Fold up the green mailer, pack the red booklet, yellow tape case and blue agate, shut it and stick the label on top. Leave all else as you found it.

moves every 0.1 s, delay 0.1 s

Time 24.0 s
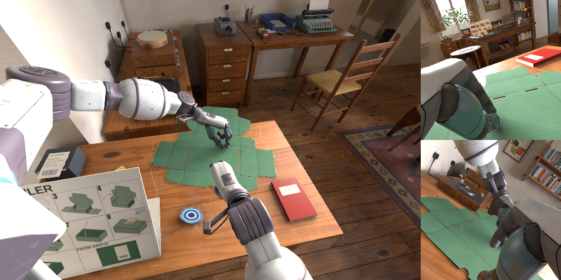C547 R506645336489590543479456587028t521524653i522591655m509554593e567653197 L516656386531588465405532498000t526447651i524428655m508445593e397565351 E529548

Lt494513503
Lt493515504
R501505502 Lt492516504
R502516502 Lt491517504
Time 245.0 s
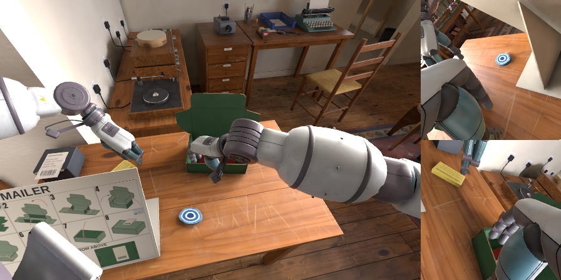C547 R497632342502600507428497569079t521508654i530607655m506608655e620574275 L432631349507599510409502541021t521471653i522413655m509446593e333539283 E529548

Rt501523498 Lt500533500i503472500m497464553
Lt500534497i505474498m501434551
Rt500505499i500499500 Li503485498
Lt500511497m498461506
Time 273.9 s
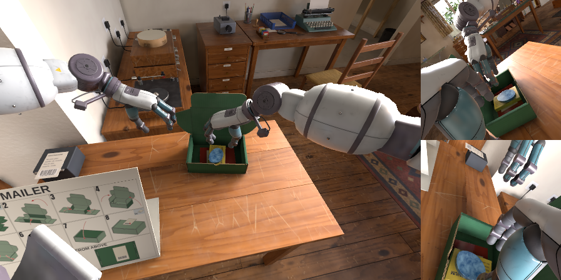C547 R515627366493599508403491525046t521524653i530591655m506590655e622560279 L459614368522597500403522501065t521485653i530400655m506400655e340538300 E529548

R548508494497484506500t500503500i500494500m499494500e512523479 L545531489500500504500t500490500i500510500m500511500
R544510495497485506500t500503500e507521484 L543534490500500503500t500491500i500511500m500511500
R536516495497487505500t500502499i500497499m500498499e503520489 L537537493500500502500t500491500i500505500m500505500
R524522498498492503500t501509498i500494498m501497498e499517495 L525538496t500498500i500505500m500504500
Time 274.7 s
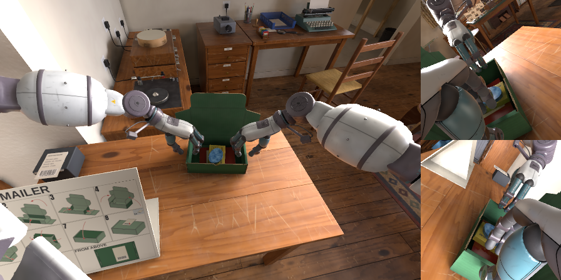C547 R535641363482598501402482502026t522535652i530581654m506583654e624575270 L479641363517598499402517502032t522469653i530417654m506415655e354543321 E529549

R500516499 L500517500i500498500
L500510501
R500503500t500498501 L500504500m500499500
R500500500
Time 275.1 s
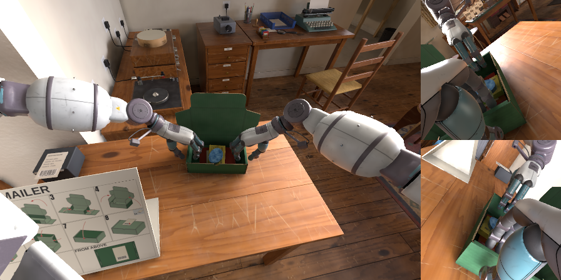C547 R535646363483598501402483502032t522532653i530585654m506584654e623577270 L479646363518598500402518502033t522469653i530415654m506415655e356544322 E529549

hold
hold
Rt500504500i500498500m500497500 Lt500496500i500503500m500504500
Rt500506500i500496500m500496500 Lt500495500i500504500m500505500
Rm500496500 Lt500495500i500504500m500505500
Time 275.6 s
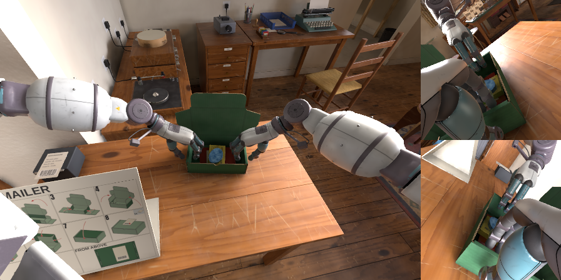C547 R535646363483598501402483502029t522533653i530583654m506583654e623577270 L479645363518598500402518501030t522467653i530416654m506417655e356544322 E529548

Rt500505500i500496500m500496500 Lt500496500i500504500m500505500
Rt500504500i500496500m500496500 Lt500496500i500504500m500505500
Rt500504500i500496500m500496500 Lt500496500i500505500m500505500
Rt500505500i500496500m500496500 Lt500496500i500505500m500505500
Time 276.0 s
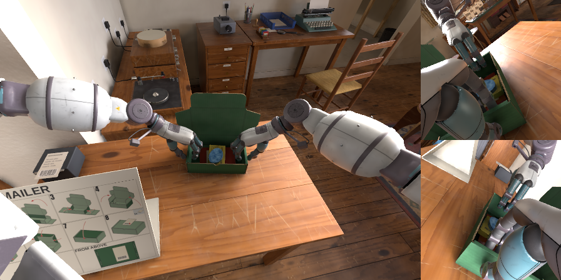C547 R535646363483598501402483502018t522540653i530578654m506578654e623577270 L479645363518598500402518502018t522462653i530422654m506424655e356544322 E529548

Rt500505500i500496500m500496500 Lt499496500i500505500m500505500
Rt500499499i500496500m500495500 Lt499496500i500505500m500506500
Rt500499499i500496500m500495500 Lt500495500i500505500m500506500
Ri500496500m500495500 Lt500500499i500505500m500501500
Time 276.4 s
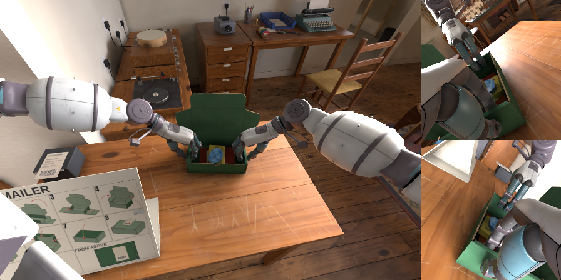C547 R535646363483598501402483502011t522541653i530573654m506572654e623577270 L479645363518598500402518502009t521458654i530428655m506430655e355544322 E529548

Ri500496500m500495500 Li500505500m500500499
Rt500499500i500496500m500495500 Lt500495499i500502499m500504498
Ri500495500m500501500 Lt501489498i500504498m500506498
Rt500501500i500499500m500499499 Lt501484496i500507497m501507498
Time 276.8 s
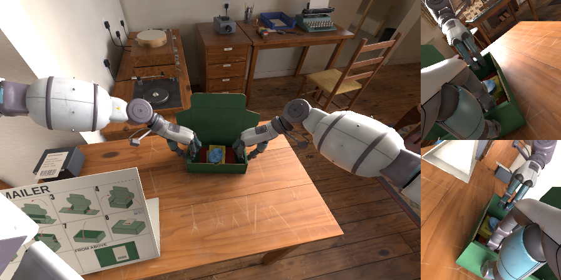C547 R535646363483598501402483502008t522540653i530569655m506568655e623577270 L479645363518598500402518502007t521457653i530431655m505430655e356544322 E529548

Rt500506499i500497499m500497499 Lt502484495i500509496m501507497
Rt501512497i500494497m500495498
Rt501514496i500492496m500494497
R501500499500501500500 L501500501500501500500
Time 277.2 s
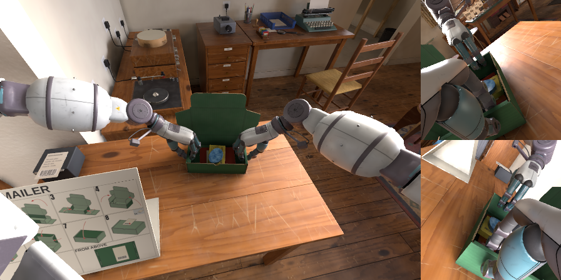C547 R535646363483598501402483502005t522542653i530568654m506568655e623577270 L479645363517598500402517502005t522456653i530431654m506430655e356544322 E529548

R501499497500503500500i499491497m500494498e505496496 L501500504500503500500
R502499494500506500500e510495491 L503500507500506500500
R503499491500510500500e515495485 L505500511500510500500
R504501487500513500500m501494497e518497480 L507501513500513500500
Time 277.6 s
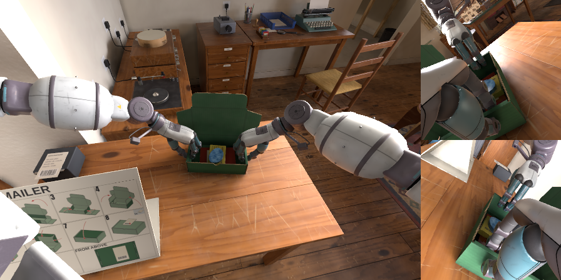C547 R536646361483599502402483507005t521542653i529567654m505567655e627576267 L480645365517598499402517507005t522455653i530431654m506430655e358545325 E529548

R504500485500515500500e521495477 L509500517500515500500
R504500484500516500500e521493476 L511500518499516500500e525504525
R503500484500517501500e520491477 L512500519499517500500
R502500486500516501500 L512499518500516500500
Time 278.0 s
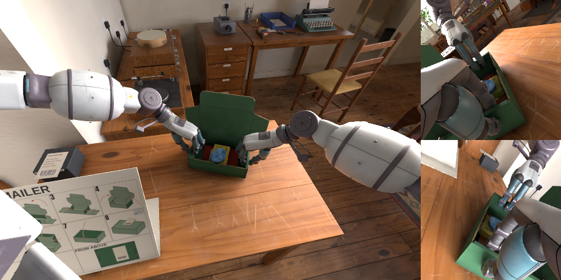C547 R537646356484599505405483527005t521542653i529567654m506567655e635573258 L484645371517598495406518528005t522455653i530431654m506430655e367546334 E529549

R501501488500515501500 L511500515500514500500
R500500489500512500500 L509499512500511500500
R499500491500509500500 L507500509500508501500
R499500495500505500500 L505500506500505501500
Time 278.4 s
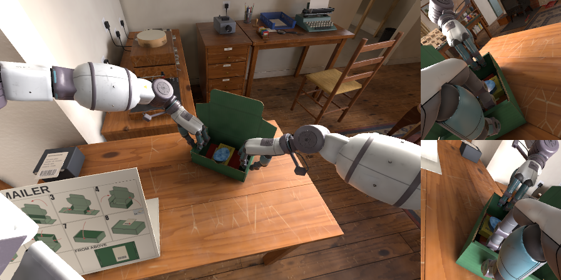C547 R537646352485599508412483545005t521542653i529567654m506567655e639569253 L488646377516598492413518545005t522455653i530431654m506430655e376549341 E529549

R500500497
hold
hold
R500500500
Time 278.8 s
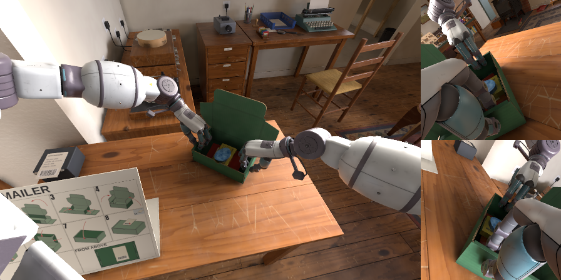C547 R537646351485599508414483547005t522542653i530568654m506567655e639569253 L489646378515598492414517548005t522456653i530430654m506430656e377549342 E529548

Rt501510498i500494498m500495498 Lt501490497i499507498m500506498
Rt500503499i500498499m500498499 Lt500496499i500502499m500502499
Rt500499500i500501500m500501500 Lt500501500i500499500m500499500
hold
Rt500499500m500501500 Lt500501500
Ri500501500m500501500 Lt500501500i500499500m500499500
Rt500497500i500503500m500503500 Lt500503500i500497500m500497500
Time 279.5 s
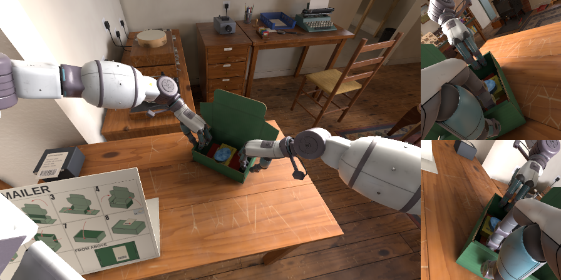C547 R537646351485599508414483547009t521540653i530570655m506569655e639569253 L489646378515598491414517547009t521457653i530428655m506428656e377549342 E529548

Rt500493500i500510500m500508500 Lt500507500i500493500m500491499
Rt500490500i500512500m500513500 Lt500509500i500490500m500490499
Rt500494500 Lm500492499
Rt500498500 Lm500497500
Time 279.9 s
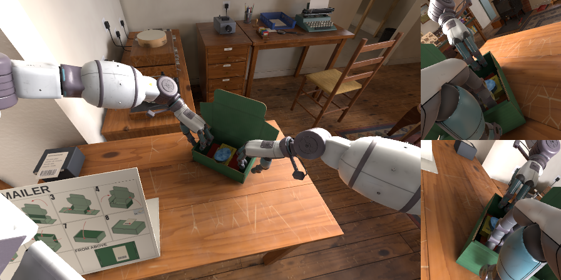C547 R537646351485599508414483547029t521531653i530581655m506581655e639569253 L489646378515598491414517547027t521466653i530419654m506418655e377549342 E529548

Rt500501500
R500499500t500502500 L500499500
R500495500500501500500 L500495500500501500500
R500489499 L500489500i499500500
R500479499e505486500 L501479500
